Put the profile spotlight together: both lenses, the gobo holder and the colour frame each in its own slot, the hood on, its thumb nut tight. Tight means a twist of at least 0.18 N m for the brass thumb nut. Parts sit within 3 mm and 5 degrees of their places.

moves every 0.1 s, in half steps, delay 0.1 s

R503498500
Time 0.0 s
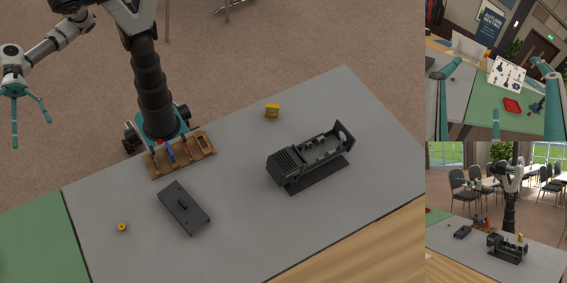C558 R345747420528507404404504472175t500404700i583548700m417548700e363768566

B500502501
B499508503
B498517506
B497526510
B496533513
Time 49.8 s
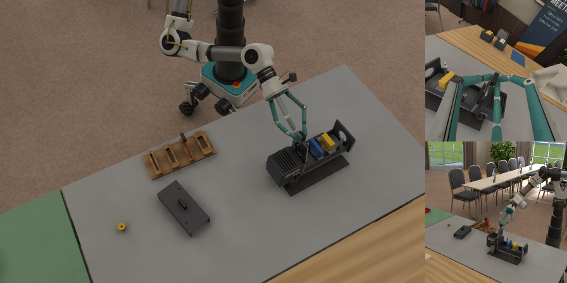C558 R563763419546544423414502449005t500486699i504505698m497505697e461762525

R496506511
R493504517e485500508
R495508512501500502500e486496502
R498514504505500503500
R506520495510500505500
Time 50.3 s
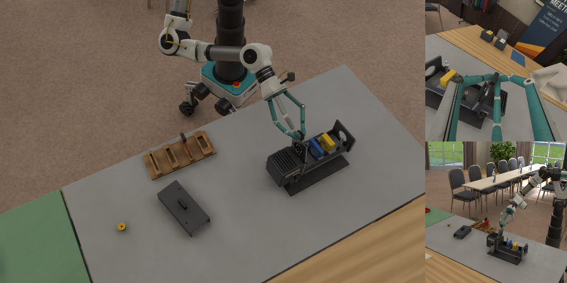C558 R562764420546544423414502449005t500486699i505505698m497505697e460762526

R508524488515500508500
R510530484516500510500
R507524483515500508500m516487492
R505518490511500506500
hold
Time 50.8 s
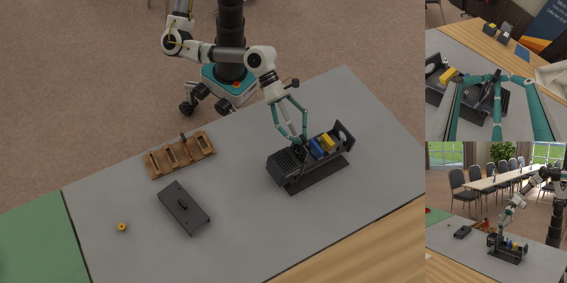C558 R564768417544553427414502449005t500486699i506505698m498505696e463759521

hold
hold
R502500499
R500484500
R498468504496500498500
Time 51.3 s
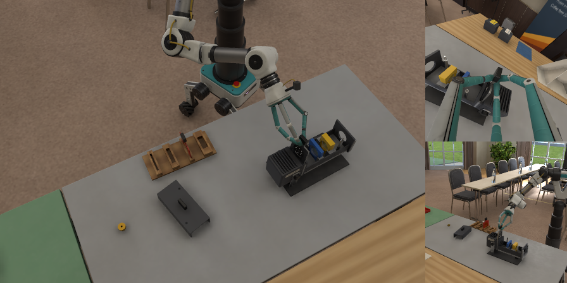C558 R564769417543555428414502450001t500490698i505505698m498503696e464758521

R495472510492502494500
R496482511489502491500
R498490513488502489500e486516523
R496492511488502489500
R495494510486502491500
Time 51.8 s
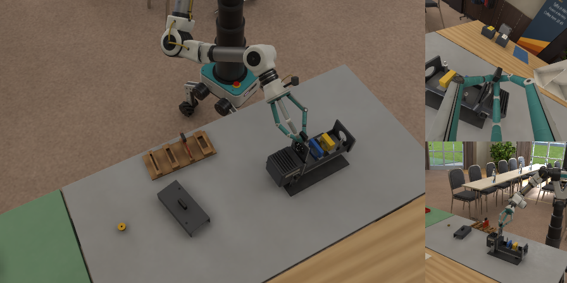C558 R564765418545547425413504450001t500490698i505505698m498503696e462761524

R495494510486502491500
R496496511489500491500
hold
hold
R500494503
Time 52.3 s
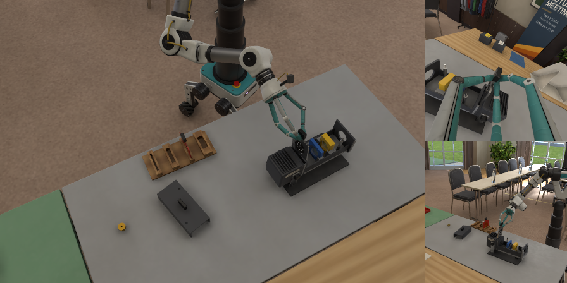C558 R563764419547540422413505450001t500490698i505505698m498503696e461764528

hold
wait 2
R503500503499504498500
R503502503499508498500
R505504503499510498500
R504504502499508498500
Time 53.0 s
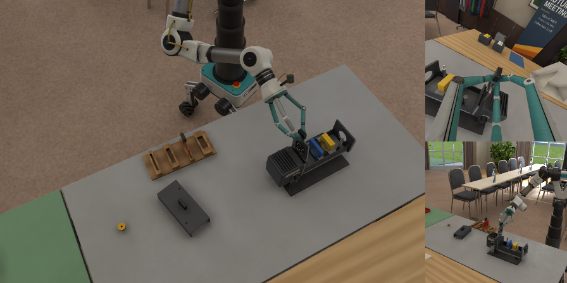C558 R563765419546539420412506453001t500490698i505505698m498503696e463766530

R504508502499506498500
R501512502500504500500
R500508503
hold
hold
